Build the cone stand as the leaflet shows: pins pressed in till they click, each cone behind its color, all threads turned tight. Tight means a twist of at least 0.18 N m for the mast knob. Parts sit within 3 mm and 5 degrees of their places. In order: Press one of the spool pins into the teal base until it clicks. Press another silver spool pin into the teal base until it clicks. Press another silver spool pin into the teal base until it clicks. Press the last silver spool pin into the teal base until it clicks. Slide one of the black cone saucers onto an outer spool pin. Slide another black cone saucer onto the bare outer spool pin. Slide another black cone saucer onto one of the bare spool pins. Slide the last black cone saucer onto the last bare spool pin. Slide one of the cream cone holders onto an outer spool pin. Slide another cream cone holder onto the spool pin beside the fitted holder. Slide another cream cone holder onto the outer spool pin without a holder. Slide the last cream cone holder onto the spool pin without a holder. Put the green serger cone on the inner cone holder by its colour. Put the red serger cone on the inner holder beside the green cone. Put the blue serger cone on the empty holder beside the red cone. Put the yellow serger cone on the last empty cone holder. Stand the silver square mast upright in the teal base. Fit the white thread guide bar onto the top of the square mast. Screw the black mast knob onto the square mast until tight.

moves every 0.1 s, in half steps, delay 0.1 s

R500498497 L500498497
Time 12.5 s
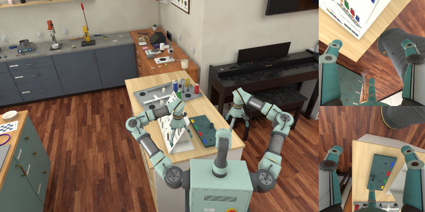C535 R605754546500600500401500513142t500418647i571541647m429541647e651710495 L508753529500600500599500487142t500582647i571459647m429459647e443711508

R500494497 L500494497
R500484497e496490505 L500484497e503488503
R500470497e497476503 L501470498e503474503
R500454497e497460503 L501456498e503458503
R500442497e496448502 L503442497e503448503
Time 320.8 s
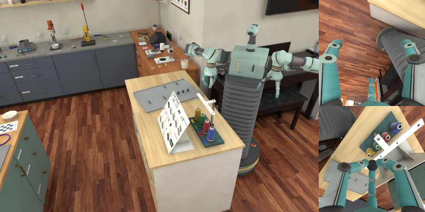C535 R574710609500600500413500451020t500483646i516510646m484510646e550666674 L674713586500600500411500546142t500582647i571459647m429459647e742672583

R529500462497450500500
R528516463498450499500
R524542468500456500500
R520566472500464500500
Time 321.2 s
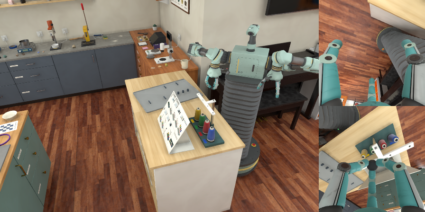C535 R578710603500600500430500428020t500483646i516510646m484510646e554665668 L674713586500600500411500546142t500582647i571459647m429459647e742672583

R514574483500476500500
R508568494e489552478
R503544500
Rt500514493i481489489m518489490
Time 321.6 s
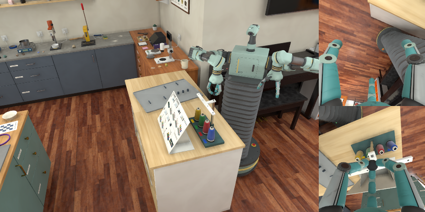C535 R581721598500600500443500418020t500483646i516510646m484510646e554671664 L674713586500600500411500546142t500582647i571459647m429459647e742672583

hold
hold
hold
hold
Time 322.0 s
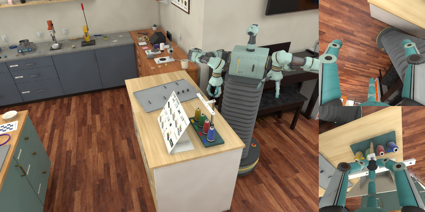C535 R581724599500600500443500418020t500483646i516510646m484510646e553673663 L674713586500600500411500546142t500582647i571459647m429459647e742671583

hold
R499500504
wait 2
R499498504
hold
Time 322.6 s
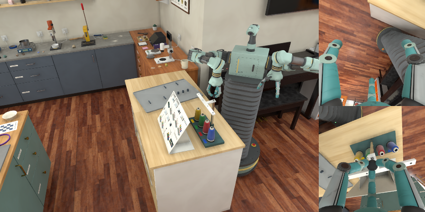C535 R581724599500600500443500418020t500483646i516510646m484510646e553674663 L674713586500600500411500546142t500582647i571459647m429459647e742672583

hold
R497506503
R496514502
R496520502
R497518503
R500512503m519490489
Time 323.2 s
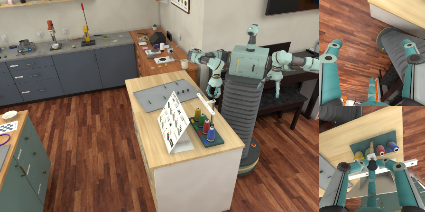C535 R580727599500600500443500418020t500483646i516510646m484510646e552675663 L674713586500600500411500546142t500582647i571459647m429459647e742672583

hold
hold
hold
R500504503
R500510503
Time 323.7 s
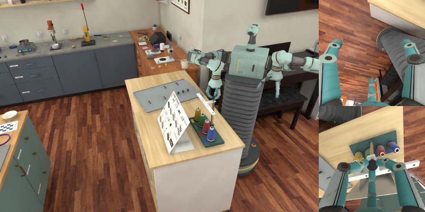C535 R580728599500600500443500418020t500483646i516510646m484510646e552676663 L674713586500600500411500546142t500582647i571459647m429459647e742672583

R500514503
R500514503
R500510503
hold
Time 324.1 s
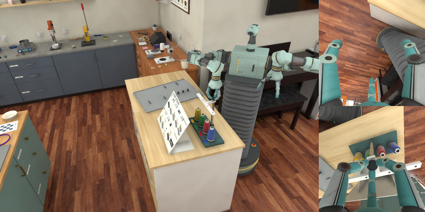C535 R580730599500600500443500418020t500483646i516510646m484510646e552677663 L674713586500600500411500546142t500582647i571459647m429459647e742672583

hold
hold
hold
R500504503500544500500
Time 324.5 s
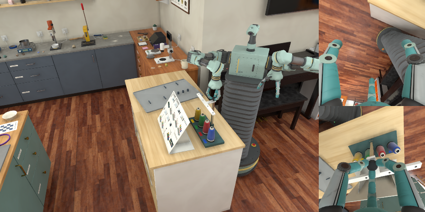C535 R580730599500600500443500418020t500483646i516510646m484510646e552677663 L674713586500600500411500546142t500582647i571459647m429459647e742672583

R500504503500588500500
R500504503500624500500
R500504503500640500500
R500504503500646500500e499530489
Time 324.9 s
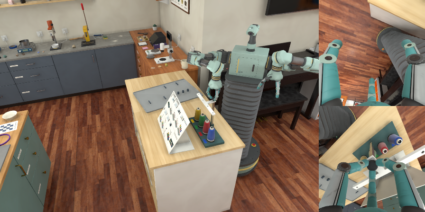C535 R580730598500600500413500451020t500483646i516509646m484511646e551679663 L674713586500600500411500546142t500582647i571459647m429459647e742672583

R500504503500648500500
R500504503500648500500
R499504502500648500500
R499504502500648500500
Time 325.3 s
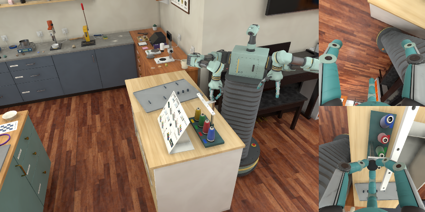C535 R580730598500600500404500528020t500483646i517509646m484511645e551682662 L674713586500600500411500546142t500582647i571459647m429459647e742672583

R499504502500648500500e501534486
R499504502500648500500
R499504502500648500500
R499504502500648500500
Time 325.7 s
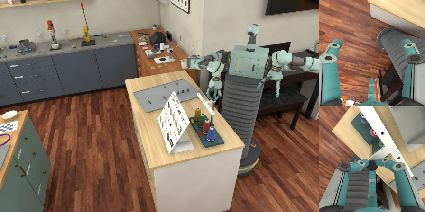C535 R580730598500600500454500589020t500483646i517509646m484511645e551686661 L674713586500600500411500546142t500582647i571459647m429459647e742671583

R499504502500648500500
R499504502500648500500i480491489m517488490
R499504504500648500500
R499504504500648500500e502516494
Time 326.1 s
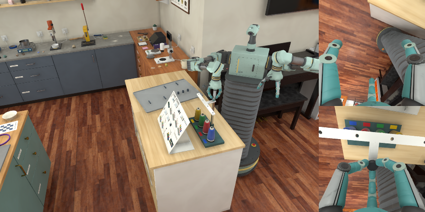C535 R580730598500600500532500595020t500483646i517509646m484510645e551690660 L674713586500600500411500546142t500582647i571459647m429459647e742672583

R499504504500648500500e500506500
R499504504500648500500
R499504504500648500500e500504500
R499504504500648500500e501502498
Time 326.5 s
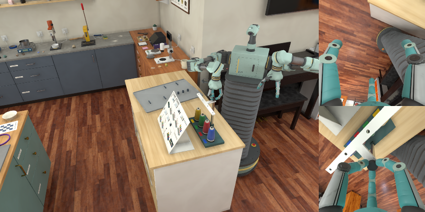C535 R580731598500600500590500543020t500483646i516510646m484510645e551692659 L674713586500600500411500546142t500582647i571459647m429459647e742672583

R499504504500650500500
R500504503500650500500e501504498
R500504503500648500500e501504498
R500504503500648500500
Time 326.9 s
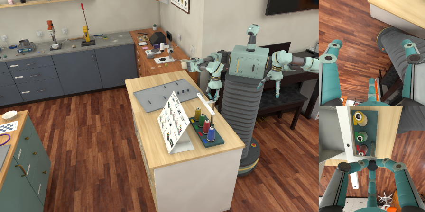C535 R580731598500600500593500464020t500483646i516510646m484510645e551692659 L674713586500600500411500546142t500582647i571459647m429459647e742672583

R502504504500648500500e500506500
R502504504500648500500
R502504504500640500500
R500504503500604500500
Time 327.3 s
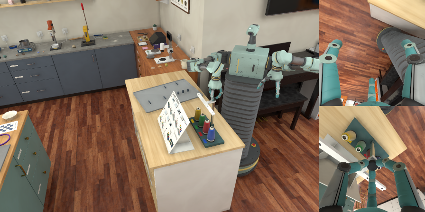C535 R580731599500600500539500408020t500483646i516510646m484510646e551692659 L674713586500600500411500546142t500582647i571459647m429459647e742672583

hold
hold
R500504503500510500500
hold
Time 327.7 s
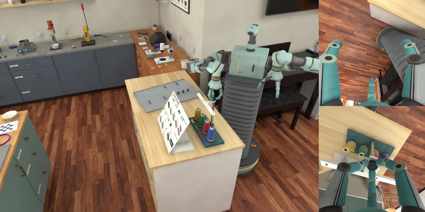C535 R580731599500600500505500400020t500483646i516510646m484510646e551694659 L674713586500600500411500546142t500582647i571459647m429459647e742672583

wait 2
Rt500510495i484493492m514491493
Rt500504499i494497498m505497498
Rt500499500i501500500m499500500
Rt500498500i502501500m498501500
Rt500497500i502502500m498501500
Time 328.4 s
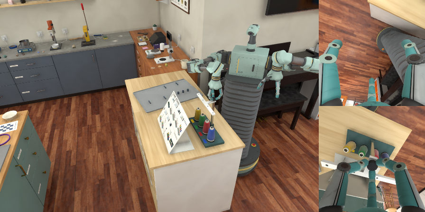C535 R580731599500600500504500400023t500482646i517510646m483511646e551694659 L674713586500600500411500546142t500582647i571459647m429459647e742672583

Rt500496500i503502500m497502500
Rt500494500i504502500m496502500
Rm497501500
R502496504500492500500
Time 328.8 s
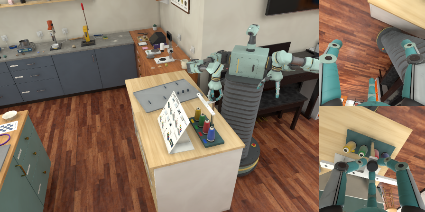C535 R580732598500600500504500400031t500477646i521512646m480512646e551695659 L674713586500600500411500546142t500582647i571459647m429459647e742672583

R502496504500456500500i501500501
R500496503500412500500
R499496502499378502500
R500498503500362500500m500500501
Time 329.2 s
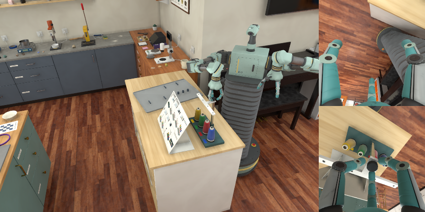C535 R580731599500600500531500405036t500474646i523513647m478513646e551692660 L674713586500600500411500546142t500582647i571459647m429459647e742672583

R500496503500356500500
R500498503500354500500
R500496503500354500500
R500498503500354500500
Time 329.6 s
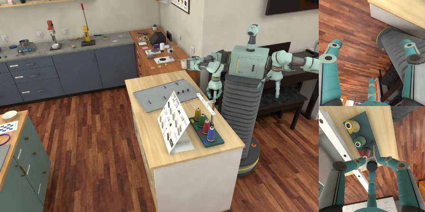C535 R580731599500600500589500455036t500474646i523513647m478513647e550687661 L674713586500600500411500546142t500582647i571459647m429459647e742672583

R500496503500352500500
R500496503500352500500e504480501
R500496503500352500500
R500496503500354500500
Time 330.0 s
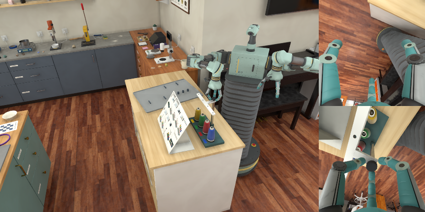C535 R580731599500600500597500524036t500474646i523513647m478513647e551684662 L674713586500600500411500546142t500582647i571459647m429459647e742672583

R500498503500354500500
R500498503500354500500
R500498503500352500500
R500498503500352500500
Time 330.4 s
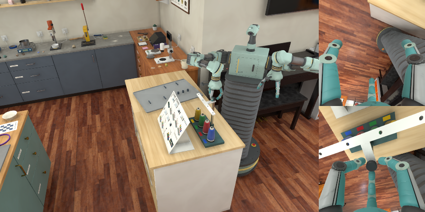C535 R580731598500600500550500587036t500474646i523513647m478513647e551680663 L674713586500600500411500546142t500582647i571459647m429459647e742671583

R500496503500354500500
R502496504500354500500
R502496504500354500500
R500496503500352500500
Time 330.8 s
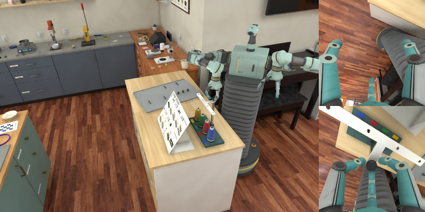C535 R580731598500600500472500596036t500474646i523513647m478513647e552676663 L674713586500600500411500546142t500582647i571459647m429459647e742671583

R502498501500352500500
R502496501500352500500
R500498503500354500500
R500496503500354500500
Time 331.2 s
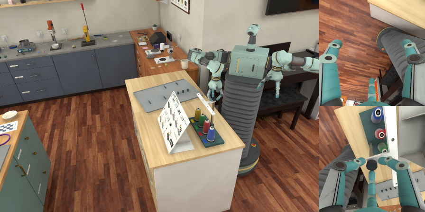C535 R580731598500600500411500545036t500474646i523513647m478513647e553673664 L674713586500600500411500546142t500582647i571459647m429459647e742671583

R500496503500354500500
R500496503500352500500
R500498503500352500500
R500498503500360500500
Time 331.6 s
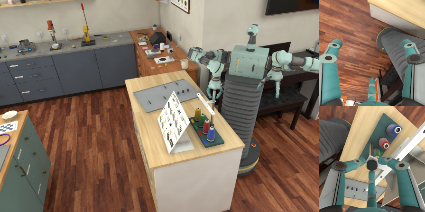C535 R580731598500600500409500458036t500474646i523513647m478513647e554670664 L674713586500600500411500546142t500582647i571459647m429459647e742671583

R500498503500398500500
R500498503500442500500
hold
R502496504500492500500t500503501i496498500m504497500
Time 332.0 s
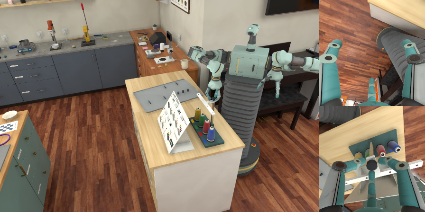C535 R580731598500600500442500418036t500474646i523513647m478513647e554669665 L674713586500600500411500546142t500582647i571459647m429459647e742671583

Rt500504501i495497500m505497500
Rt500505500i495497499m505497499
R500498503t500506500i495497500m506497500
Rt500506500i495497500
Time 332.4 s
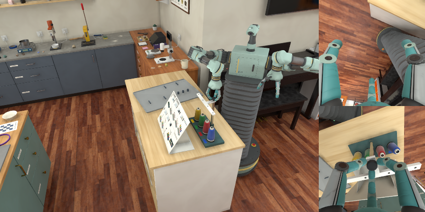C535 R580731598500600500445500416027t500478647i519511647m482510647e554669665 L674713586500600500411500546142t500582647i571459647m429459647e742671583

Rt500501499i499500499m502499499
Rt500506497i491495495m509495495
Rt500512493i483491490m517490490
R500498503500508500500t500516492i479488488m521488487
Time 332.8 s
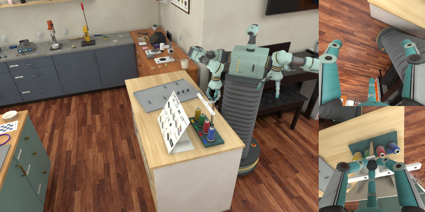C535 R580731598500600500445500416022t500481647i517510646m484509647e554669665 L674713586500600500411500546142t500582647i571459647m429459647e742671583

R500498503500546500500e499514492
R502496504500588500500
R500496503500624500500m519489488
R500496503500640500500
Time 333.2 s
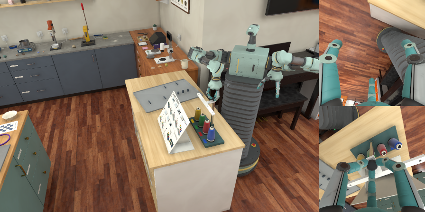C535 R580731598500600500424500435021t500482646i517509646m485509646e554670664 L674713586500600500411500546142t500582647i571459647m429459647e742671583

R500496503497646500500
R500498503497648500500
R502498504497648500500
R500496503500650500500
